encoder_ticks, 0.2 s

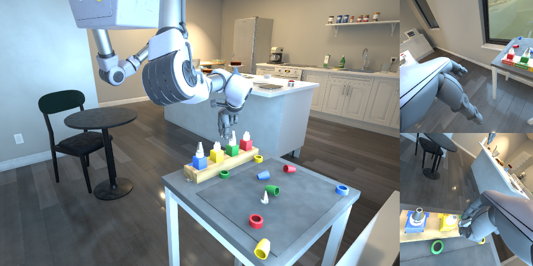R joints -39 25 130 41 -57 -39, 238 -263 1014, 0 0 -100, 67 74 0, 17, tips 14 29 124, 22 60 126, 5 61 125, -12 42 56, -28 39 51. L joints 9 12 114 48 -95 -16, 460 194 1146, -18 -26 -95, -77 64 -3, 96, tips 15 12 123, 26 -105 124, 5 -106 125, -16 -106 122, -40 -102 103. Torso joints 713. Base. Camera -470 -720 1347, 72 59 -37, 63 -77 1
1600,2330,3523,2520,1399,1600,17,14,29,124,22,60,126,5,61,125,-12,42,56,-28,39,51,2156,2185,3347,2600,969,1863,96,15,12,123,26,-105,124,5,-106,125,-16,-106,122,-40,-102,103,713,0,0,2048

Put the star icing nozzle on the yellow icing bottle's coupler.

1613,2240,3522,2478,1350,1553,2,16,42,120,21,52,123,5,53,122,-12,42,56,-27,39,51,2156,2182,3347,2598,968,1862,96,15,12,123,26,-105,124,5,-106,125,-16,-106,122,-40,-102,103,713,0,0,2048
